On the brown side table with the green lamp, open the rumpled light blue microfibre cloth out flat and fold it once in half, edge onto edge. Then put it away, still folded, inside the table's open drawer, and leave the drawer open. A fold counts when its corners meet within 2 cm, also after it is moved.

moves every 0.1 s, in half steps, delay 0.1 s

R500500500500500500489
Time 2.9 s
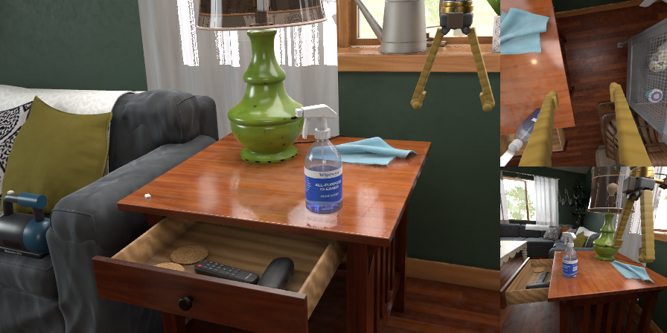C519 R620579571500600500591500459140

R499506512500502500500
R499514532500506500469
R498524557500508500500
R500534577500512500460
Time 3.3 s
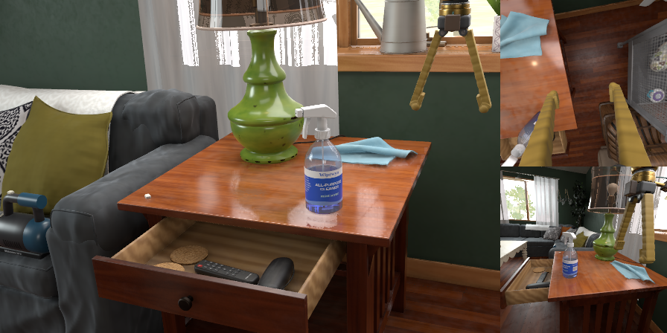C519 R619582578500600500590500456129

R500542590500514500460
R498542596502514499460
R499540593503514501460
R499540593503516501460
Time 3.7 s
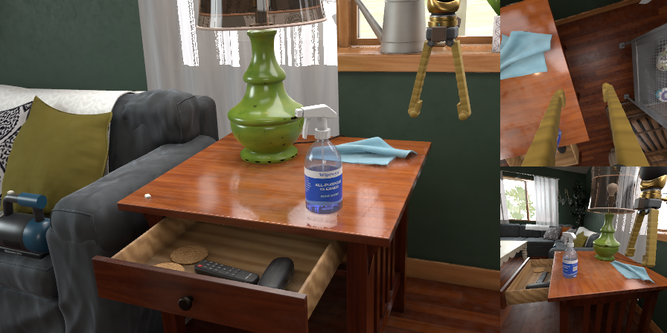C519 R619591598500600499585499447093

R500542595503516501460
R498542596502514499460
R500542595504514500460
R499542593504516500460
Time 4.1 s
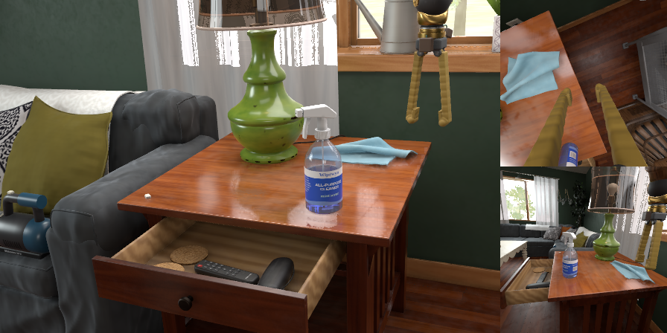C519 R619600618500600498578499437057

R500542595504516500460
R498542596503514501466
R498542596503514501500
R498544596504514498500
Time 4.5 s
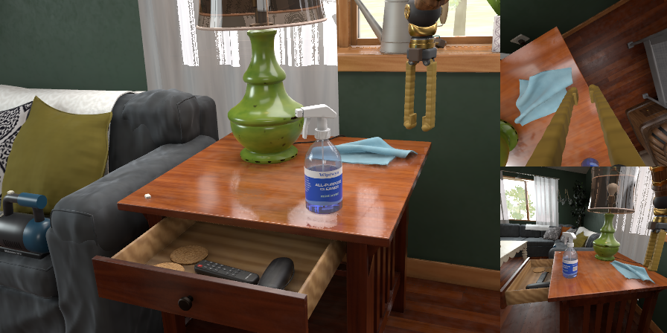C519 R619609639500600498570499429021

R497546594504516498500
R498546591503516501500
R501550572503512501500
R500556543504506500500
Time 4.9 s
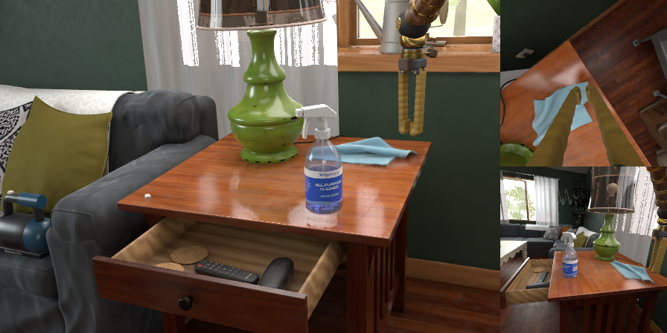C519 R619619657500600498562498422014

R498554522504502500500
R499548507
R500534500
hold
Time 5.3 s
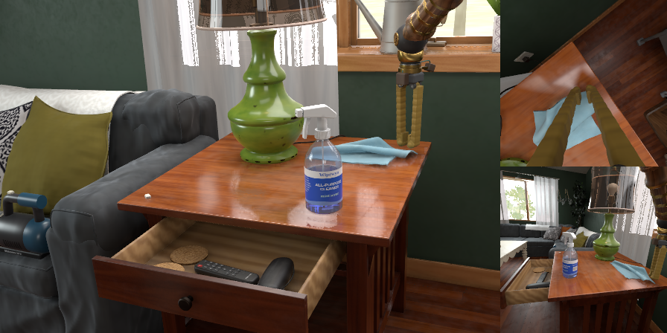C519 R619630660500600500562500421014

hold
R500498500
hold
R500500500
R500504500
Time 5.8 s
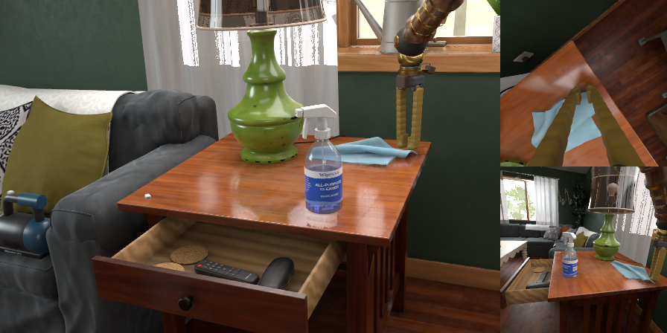C519 R618630660500600500562500421014

R500508500
R500510500
R500512500
R502512499
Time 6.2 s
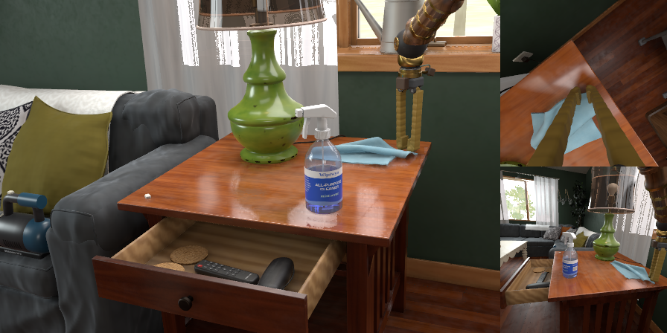C519 R618632660500600500562500421014

R502512499
R500500500
hold
hold
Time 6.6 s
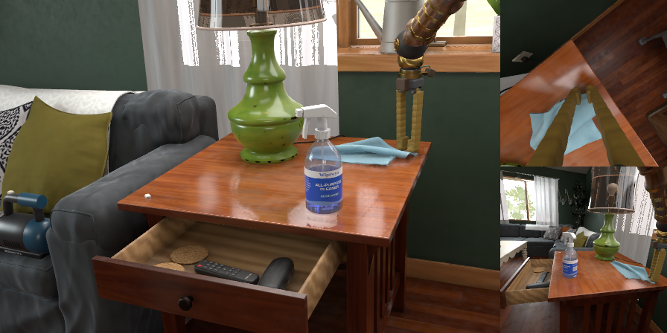C519 R618632660500600500562500421014

hold
hold
hold
hold
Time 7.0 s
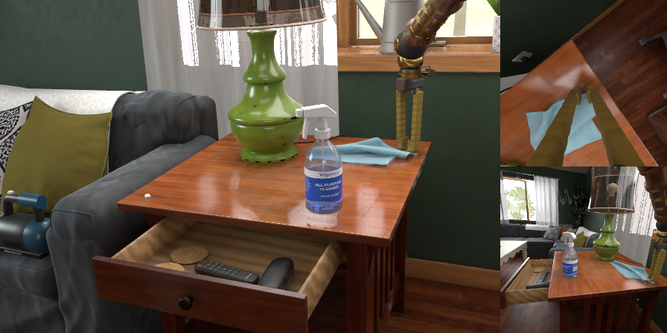C519 R618632660500600500562500421014

hold
hold
R503502514502494499500
R507502530502488499500
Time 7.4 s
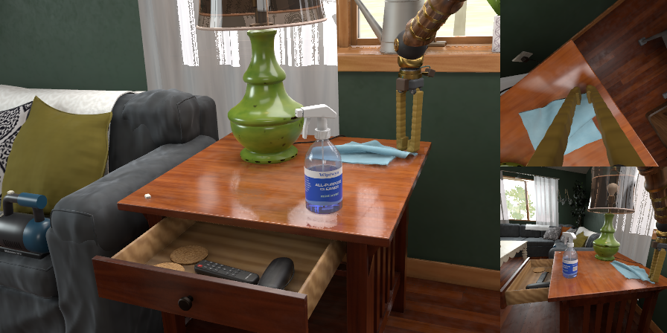C519 R619632661500600500563500422014

R510504545503482496500
R511502555504478495500
R510502558506476495500
R511502560509476495500
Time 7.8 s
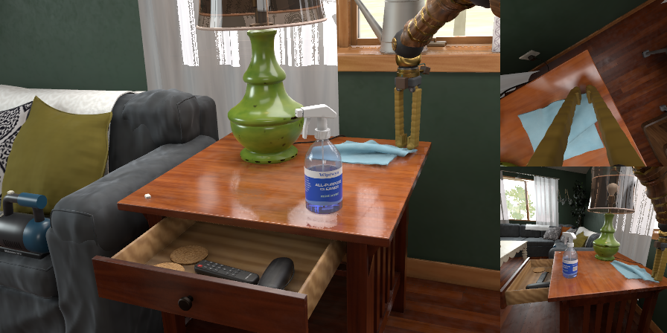C519 R621632672503600502574500432014

R509502561507478496500
R512502562507478496500
R511500560508476494500
R508498554508476494500
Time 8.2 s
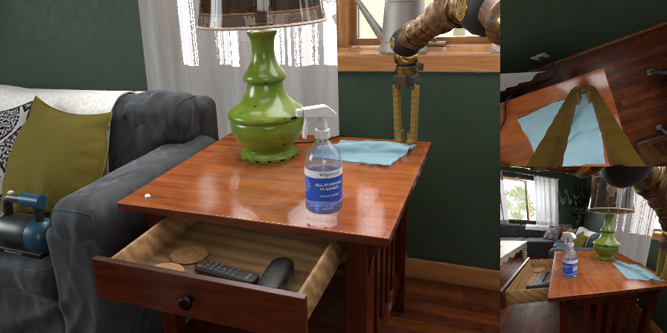C519 R623632684505600507584500446014

R496480531504486498500
R483462502500494500500
R458448477495498503500
R437450458489498508500
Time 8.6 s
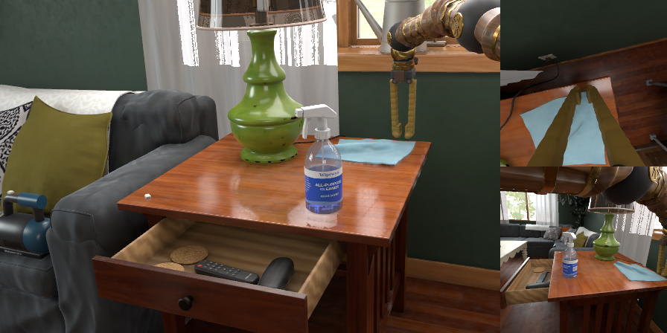C519 R619625686504600507588500452014

R423464448489494508500
R416478443494490505500
R410490441497486504500
R411496443499482503500
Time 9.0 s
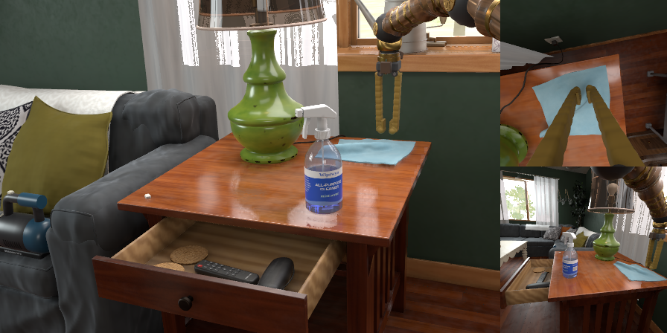C519 R601620674500600502591501458014

R411500443500482504500
R411500443500482504500
R414500443500482504500
R416500447500484504500
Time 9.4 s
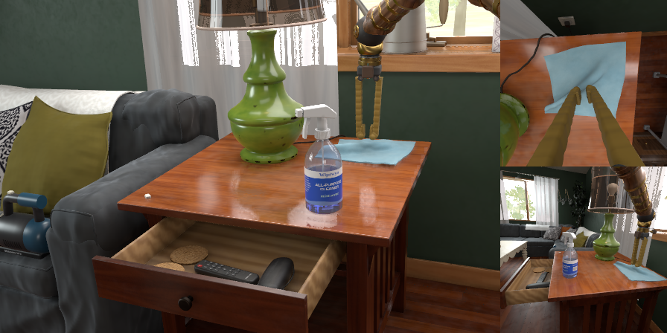C519 R582621662497600503596503471014

R436500459497488504500
R456500471497490504500
R481502485
R494498497
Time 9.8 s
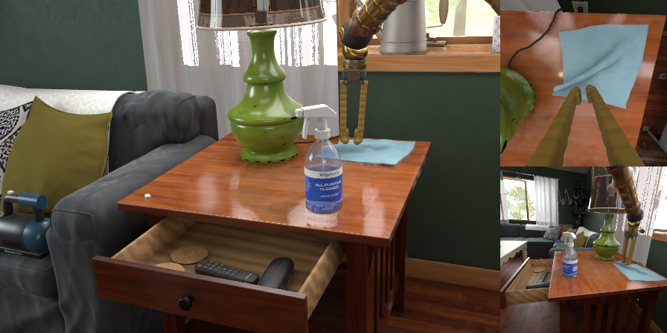C519 R572621655495600502597505477014

R500498500500500500500
hold
hold
R498516488499504498500
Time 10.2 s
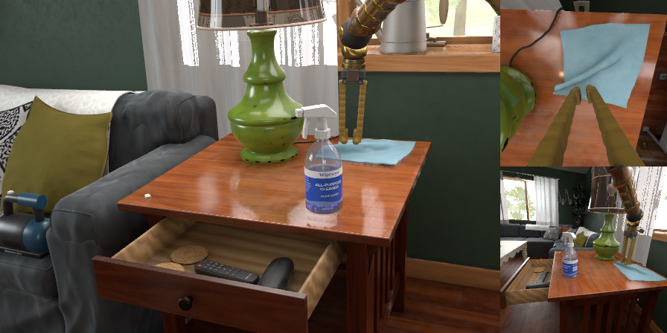C519 R572621655495600502597505477014

R494534476497506495500
R494542471496506493500
R496538475497506495500
R498532483498504496500
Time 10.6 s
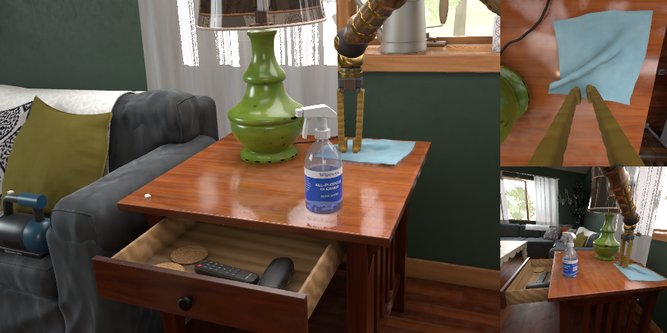C519 R571629650499600501596501473014

R500524491
R507514487500494500500
R514508475500488500500
R519504463500482500500
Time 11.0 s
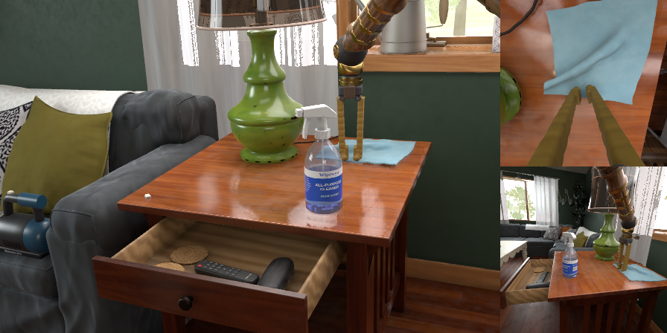C519 R572632647500600501597500477014

R524504456498480501500
R525504453497478499500
R522504452499478498500
R510504454499486498500
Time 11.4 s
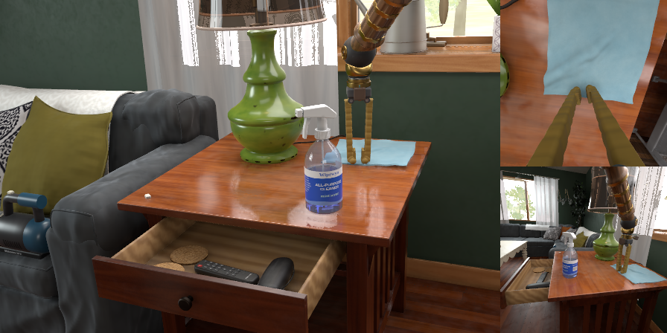C519 R576632637500600501600500492014

R499498460
R493480483498500501500
R493462513499504503506
R487460552498510505500
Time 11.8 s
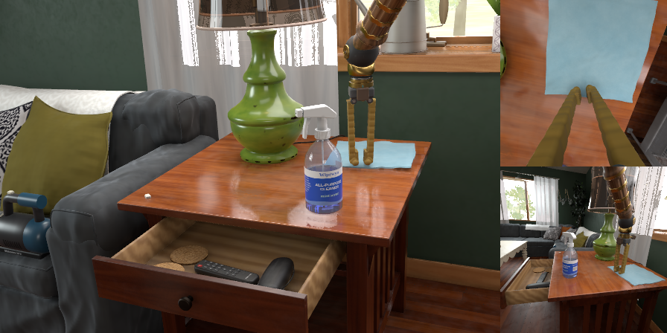C519 R576628634499600501600501493014

R478472579500516509512
R474480593501518511500
R472480598504520512517
R472482598504520512500
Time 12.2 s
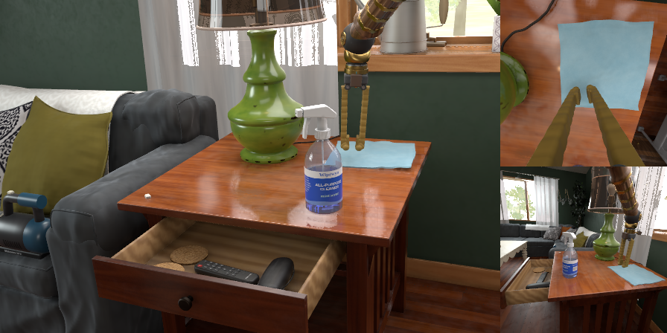C519 R571623653493600501598507480025

R474482593504518512509
R478486575505514509500
R486492550504510507500
R493496526
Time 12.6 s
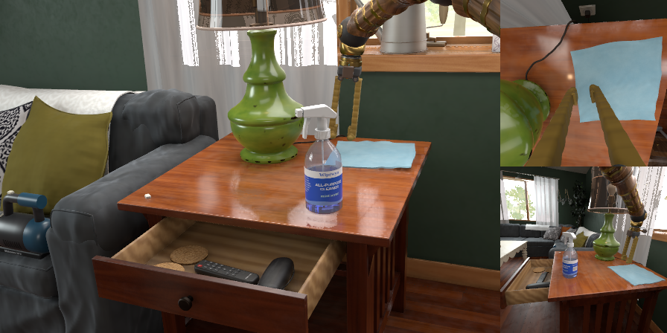C519 R566620669487599503594513470034

hold
R498500501
hold
R500502500
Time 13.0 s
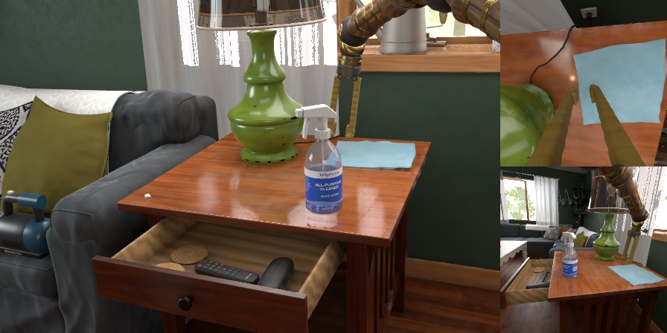C519 R566620670487599504594514470034

R496514502499502494500
R493528504497504490500
R488540504496504488500
R491538505495504487500
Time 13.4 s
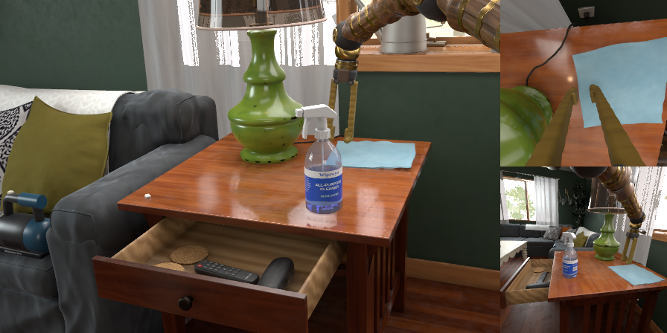C519 R565625670492600502594508467034

R494538501495502487500
R498530501498500488500
R500522500499500494500
R500518500
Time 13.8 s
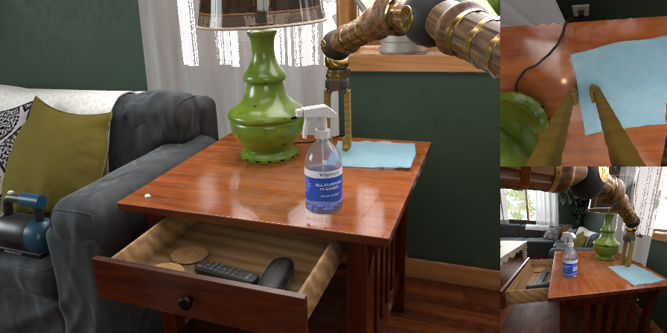C519 R564632671500600500594500467034

hold
hold
R500506500500500500466
hold
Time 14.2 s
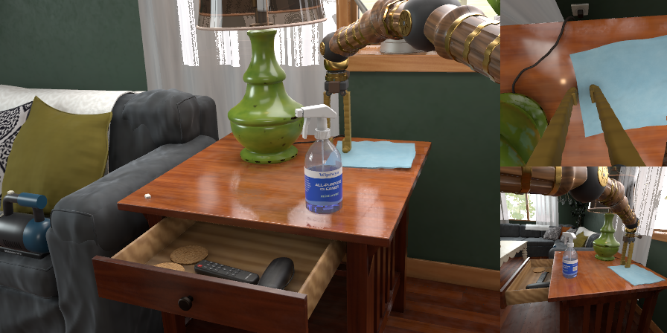C519 R564633671501600500594499466034

hold
hold
hold
hold
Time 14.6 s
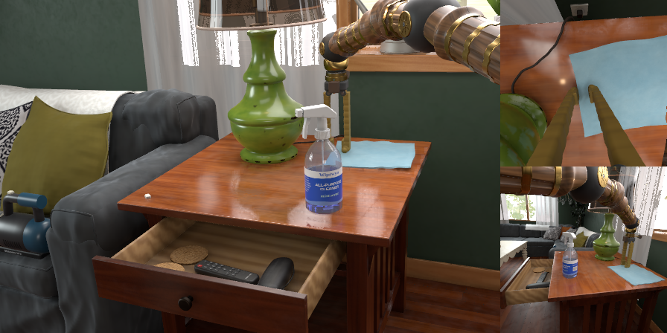C519 R564632671501600500594499466018

R497504499
hold
hold
hold
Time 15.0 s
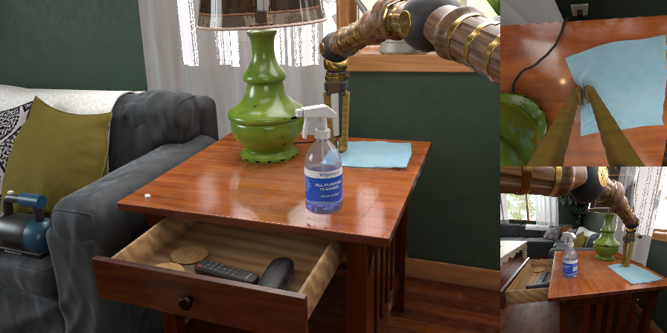C519 R564633671501600500594499466004

hold
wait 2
R502498499505500513500
R505490497509498525500
R513484495511500535500
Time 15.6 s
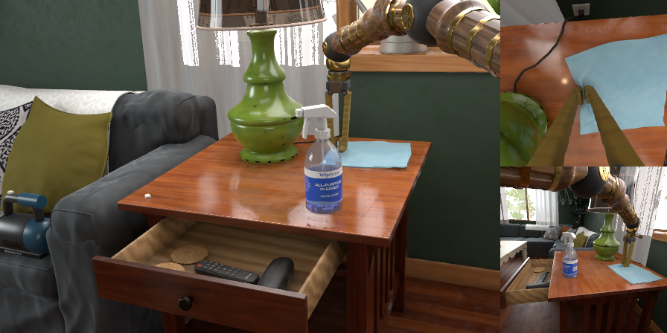C519 R565632670490599504594511467004

R519480492512500536500
R520478492513500538500
R523484492511500539500
R528486492511500539500
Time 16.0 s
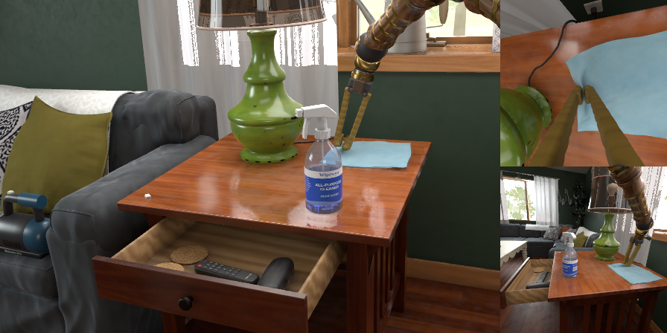C519 R569628669467594512588535469003

R528488490511500537500
R530490489512500536500
R530494489512498536500
R535492489513498538500
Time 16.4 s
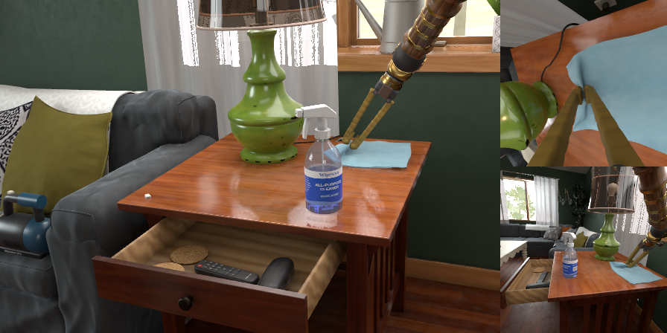C519 R575627667444580520576560473003

R541496488511498537500
R547498487510500533500
R550500483509500527500
R558498481505500518500
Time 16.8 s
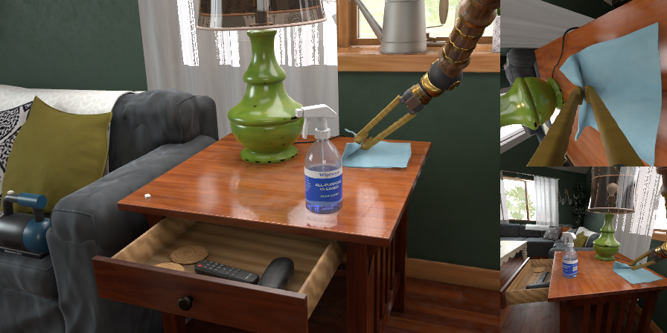C519 R585626663427563526560578479003

R565498477503498510500
R568498475
R569500477502498504500
R565502477
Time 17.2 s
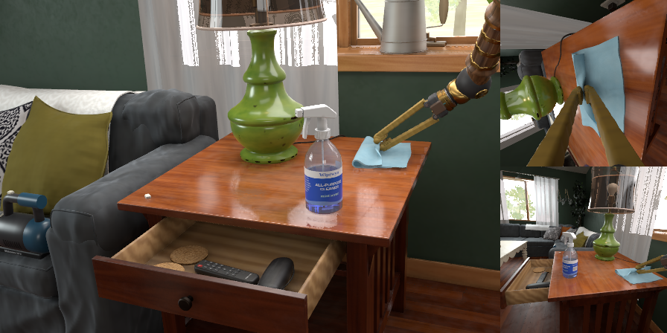C519 R599626659424559527556581481003

R561502479499500503500
R550502483499500503500
R538504487
R520504492
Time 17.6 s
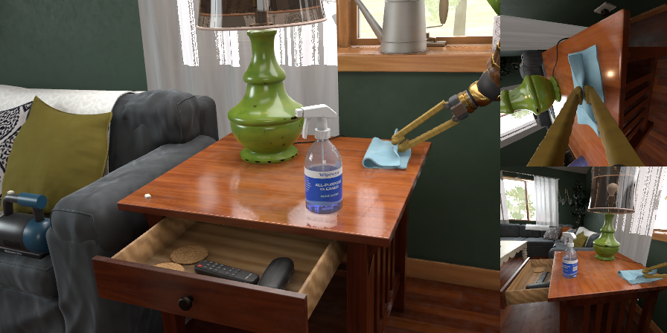C519 R610627655422557527554582481003

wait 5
R500500500500500500517
hold
hold
hold
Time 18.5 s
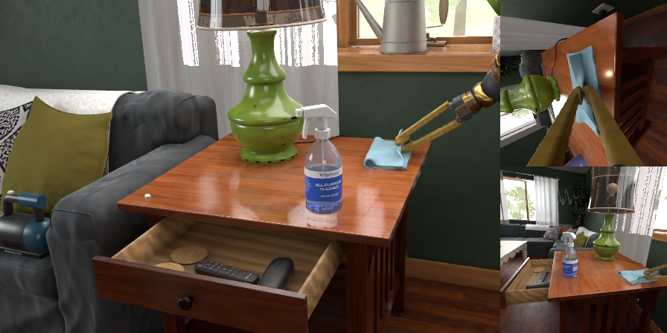C519 R611627655423558527554582481003

hold
hold
hold
hold
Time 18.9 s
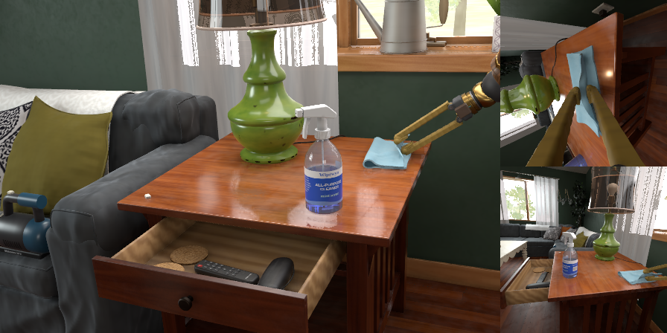C519 R611627655423557527554582481020

R504494498
R515484494500500496500
R524474490500498491505
R522470486502494486500
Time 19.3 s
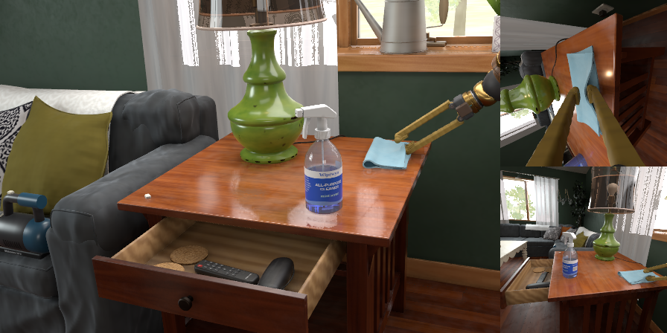C519 R613625654424559527556581481020

R512472485503488480506
R503478485506482477500
R497480486509478475506
R493482486513476473500
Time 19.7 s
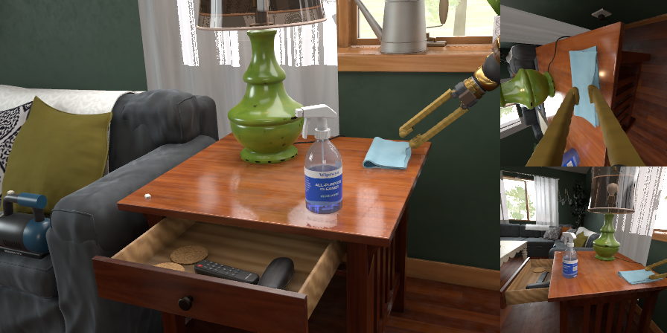C519 R615620650430568522568573490027

R488482486513476473500
R487482484511476474500
R489484483511476474503
R489486483511476474500
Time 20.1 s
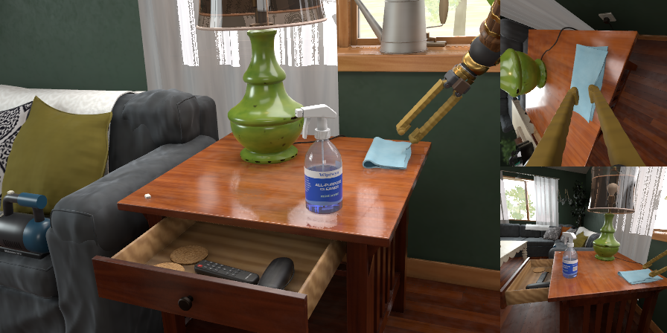C519 R613616647441579517581558510029

R489488483510476472500
R488492481510474472500
R484492483511474474500
R486496482509472477500
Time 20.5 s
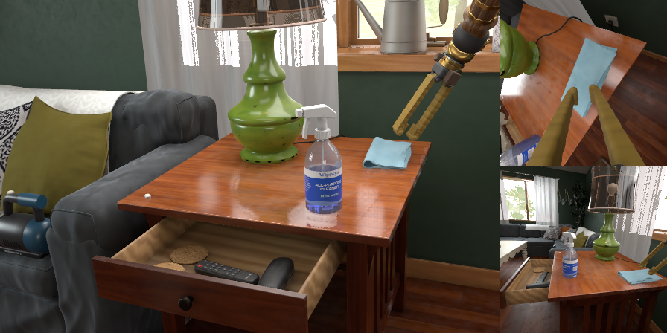C519 R610614643456589515587538533031

R484498482505470479503
R484498482505470479500
R484500482505470479504
R484504482505468479500
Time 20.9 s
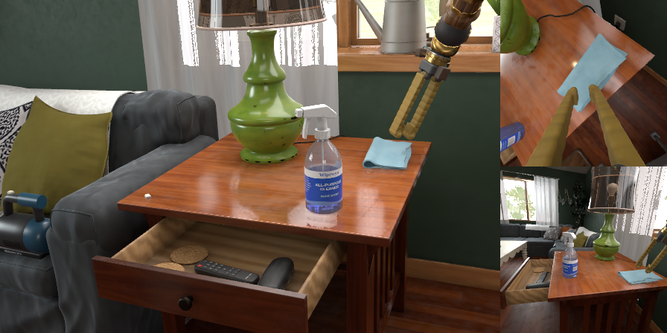C519 R607614640466593511583525551031

R484506482505468479500
R483506480505470479500
R481506481505470479500
R482506482505470479500
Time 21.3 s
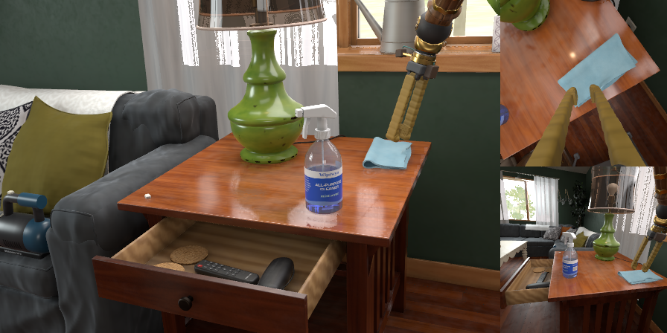C519 R604615636478597508571511569035

R481506481505470479500
R484506482505470479500
R481504481505470479503
R483504480505470479500
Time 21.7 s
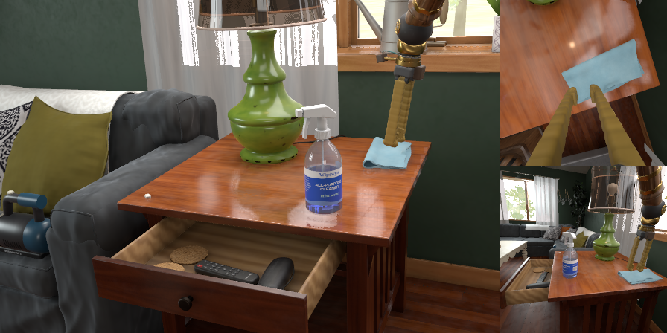C519 R600617632491599508554498584035

R482504482505470479500
R485506485504474482500
R489504488504480487500
hold
